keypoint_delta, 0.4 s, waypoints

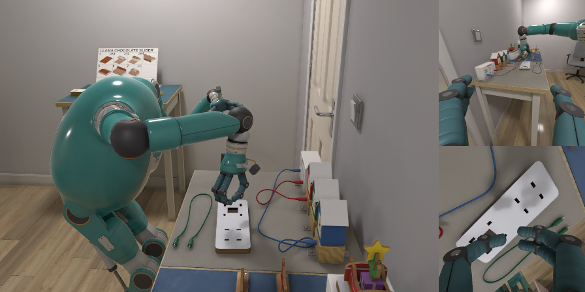R 20 553 972, -12 98 -16, -66 -20 -73, 16, tips 0 -17 130, 12 16 130, -12 17 131. L 20 476 1570, 22 7 -97, -97 13 -21, 126, tips 0 75 145, 12 -74 147, -12 -74 147. Base. Camera 623, -1 37 93, 100 2 0

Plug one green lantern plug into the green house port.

R447502481506499502554502492t500500500i500500500m500501500 L500500500 B500500500
